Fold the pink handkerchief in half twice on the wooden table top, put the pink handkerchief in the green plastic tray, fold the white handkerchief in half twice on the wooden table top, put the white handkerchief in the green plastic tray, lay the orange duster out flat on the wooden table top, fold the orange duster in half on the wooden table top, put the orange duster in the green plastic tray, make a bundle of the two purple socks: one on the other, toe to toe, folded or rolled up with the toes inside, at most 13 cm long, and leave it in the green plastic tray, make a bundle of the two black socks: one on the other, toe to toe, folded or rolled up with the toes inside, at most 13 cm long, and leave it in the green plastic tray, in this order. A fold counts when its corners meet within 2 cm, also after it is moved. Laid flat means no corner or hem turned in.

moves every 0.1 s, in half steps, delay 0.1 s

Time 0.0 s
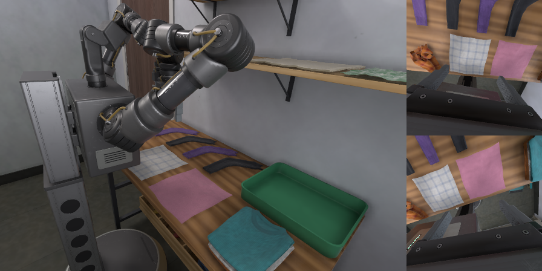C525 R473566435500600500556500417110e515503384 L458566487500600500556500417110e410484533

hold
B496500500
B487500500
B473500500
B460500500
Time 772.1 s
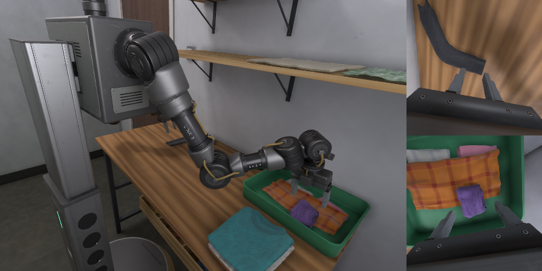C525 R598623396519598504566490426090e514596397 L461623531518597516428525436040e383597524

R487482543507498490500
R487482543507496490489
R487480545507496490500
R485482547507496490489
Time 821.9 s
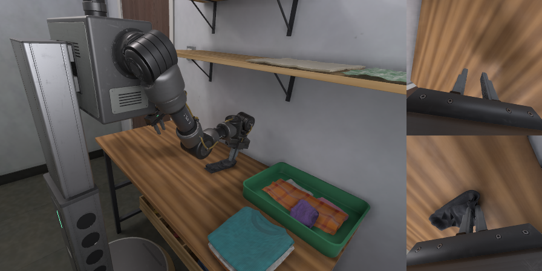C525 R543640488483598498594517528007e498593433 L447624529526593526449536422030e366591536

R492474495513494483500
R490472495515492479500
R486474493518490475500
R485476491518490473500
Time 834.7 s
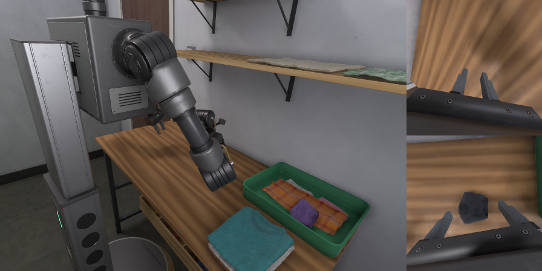C525 R522627476531591526575493434105e516595391 L447624529526593526449536422030e366591536

R502500502506514504505
R502502502506514504500
R502502502506512504500
hold
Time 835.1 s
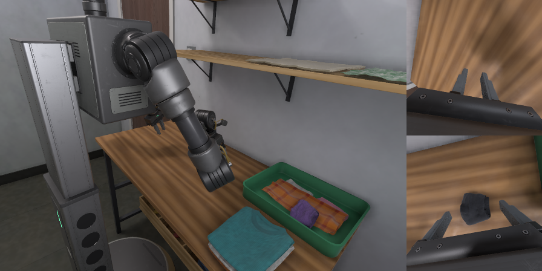C525 R522627476530591527568499426110e514596392 L447624529526593526449536422030e366591536

R500500500500502500500
hold
hold
hold
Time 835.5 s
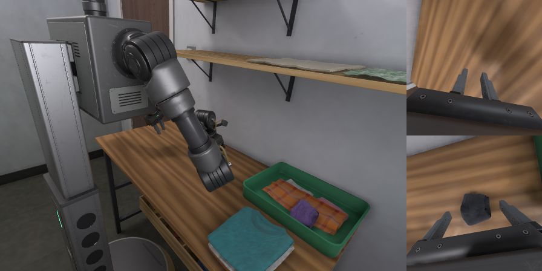C525 R522627476530591527566500425110e514596392 L447624529526593526449536422030e366591536

Re484508493
Re467518488
Re455522487
Re453522489
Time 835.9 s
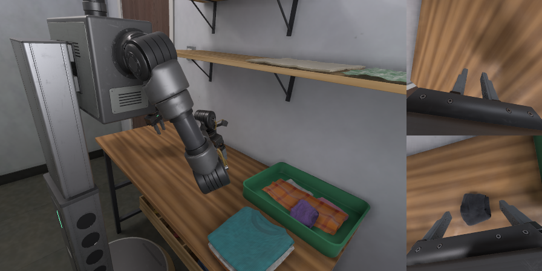C525 R522627476530591527566500425110e511597391 L447624529526593526449536422030e366591536

Re452520491
Re452520495
R500502500500500502500e452518501
R500514500496500506500e449518511
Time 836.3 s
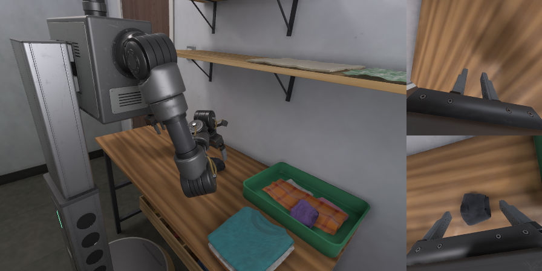C525 R522627476530591527566500425110e501602389 L447624529526593526449536422030e366591536

R502530500491500509500
R502546500485500515500
R502554500483500519500
R500558500483500521500
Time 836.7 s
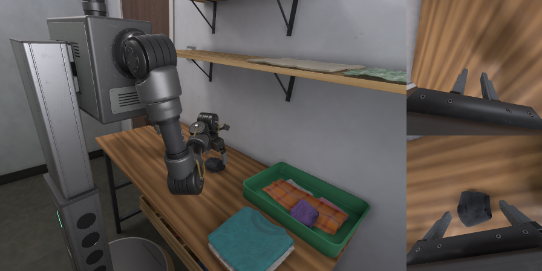C525 R522634476522595520566500425110e491605393 L447624529526593526449536422030e366591536

R500556498485500519500
R498546498487500515500
R498534498489500509500
R500516500494500506500
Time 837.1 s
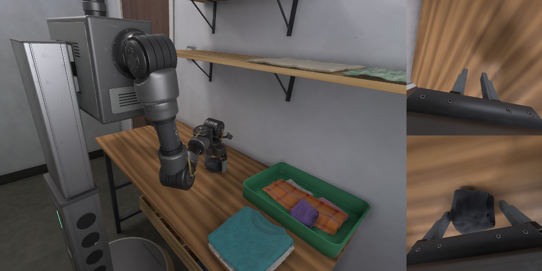C525 R522644476510599510567501425110e484606402 L447624529526593526449536422030e366591536

hold
R500500500
hold
R500500498500500498497
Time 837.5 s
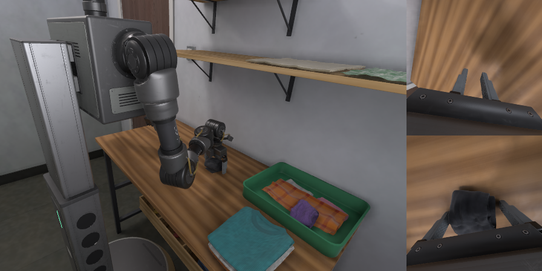C525 R522646476509599508567500425110e483606404 L447624529526593526449536422030e366591536

hold
R500500500
hold
hold
hold
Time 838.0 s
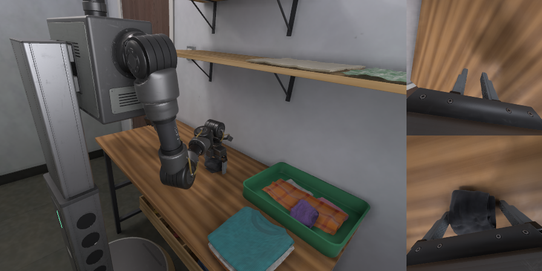C525 R522646476509599508567500425110e484606403 L447624529526593526449536422030e366591536

hold
R500498500500500500497
hold
R500500500500500500497
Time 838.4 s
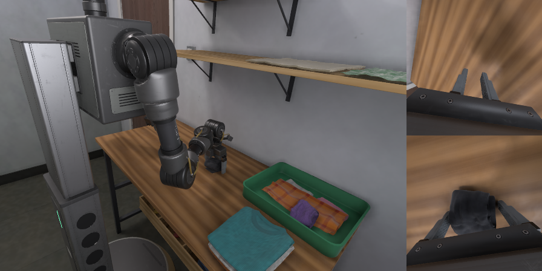C525 R522646476509599508567500425104e484606403 L447624529526593526449536422030e366591536

hold
R500500500500500500497
hold
R500500500500500500497
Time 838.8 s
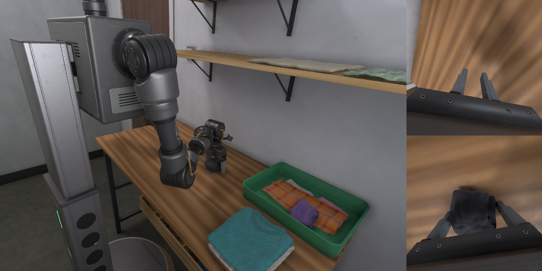C525 R522646476509599508567500425098e484606403 L447624529526593526449536422030e366591536

hold
R500500500500500500497
hold
R500500500500500500497
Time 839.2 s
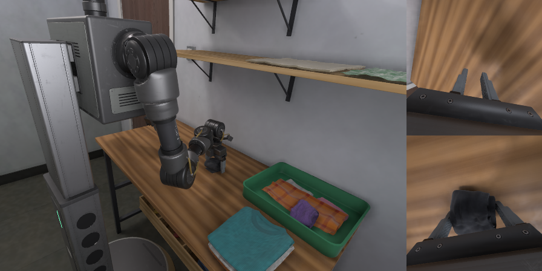C525 R522646476509599508567500425092e484606403 L447624529526593526449536422030e366591536

hold
R500500498500500500497
hold
R500500500500500500497
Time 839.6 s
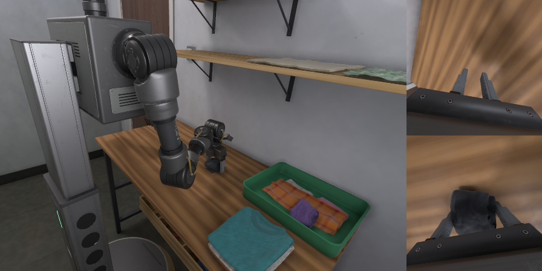C525 R522646476509599508567500425086e484606403 L447624529526593526449536422030e366591536

hold
R500500500500500500497
hold
hold
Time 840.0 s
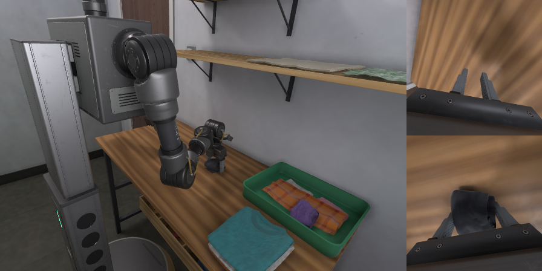C525 R522646476509599508567500425080e484606403 L447624529526593526449536422030e366591536

R500498500500500500497
hold
R500500500500500500497
hold
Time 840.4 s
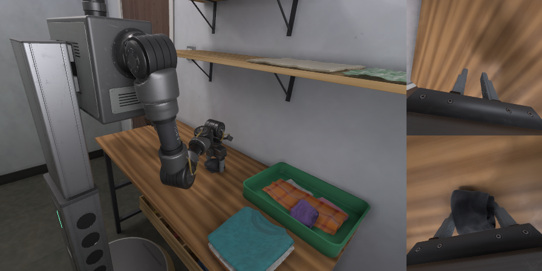C525 R522646476509599508567500425074e484606403 L447624529526593526449536422030e366591536

R500500500500500500497
hold
R500500500500500500497
hold
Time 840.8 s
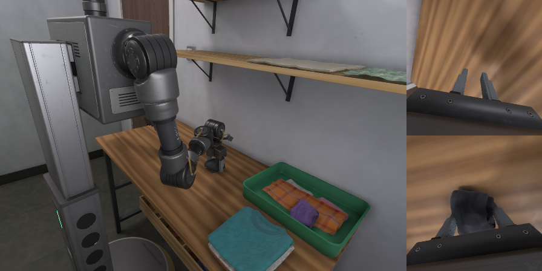C525 R522646476509599508567500425068e484606403 L447624529526593526449536422030e366591536

R498500500500500500497
hold
R500500500500500500497
hold
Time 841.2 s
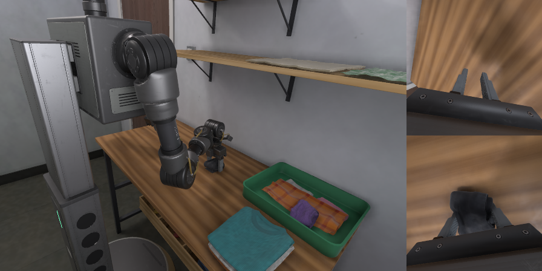C525 R522646476509599508567500425062e484606403 L447624529526593526449536422030e366591536

R500500500500500500497
hold
R500498500500500500497
hold
